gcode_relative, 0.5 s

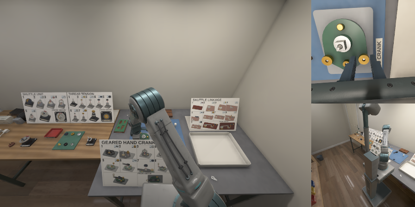R 457 293 64, 1 0 -100, -100 -5 -1, 29. Base. Camera 10 152 788, 78 1 -62, 2 -100 0

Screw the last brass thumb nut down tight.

G91 G1 X0.4 Y-0.3 Z-0.2 A-0.6 B0.2 C62.3 S28.9
